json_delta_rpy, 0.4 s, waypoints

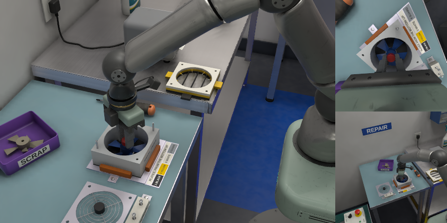R 530 221 856, 0 0 -100, -84 54 0, 22. Base. Camera 191 894 1586, 24 -72 -65, -95 -32 0

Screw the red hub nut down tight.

{"arm": {"position": {"x": 0.3, "y": -0.7, "z": 0.6}, "rotation": {"roll": 0.0, "pitch": 0.0, "yaw": 17.3}, "grip": 0.34}, "base": {"forward": 0.4, "left": 0.0, "turn_left": 0.0}}
